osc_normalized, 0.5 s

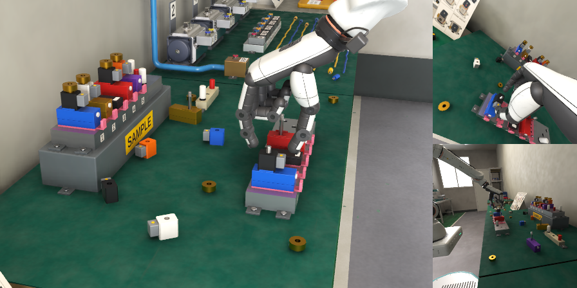R 493 275 122, 1 0 -100, 100 1 1, 30, tips 21 31 176, 21 103 178, 9 62 105, -14 57 93, -30 56 84. Base. Camera 350 1157 517, 24 -88 -41, -96 -27 2

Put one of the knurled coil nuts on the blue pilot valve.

[-0.200, 0.382, -0.099, -0.008, 0.015, -0.002, 0.63, -0.002, -0.007, 0.005, -0.001, 0.005, 0.004, 0.001, -0.002, 0.004, 0.001, -0.001, 0.002, 0.001, 0.000, 0.007, 0.000, 0.000, 0.000]
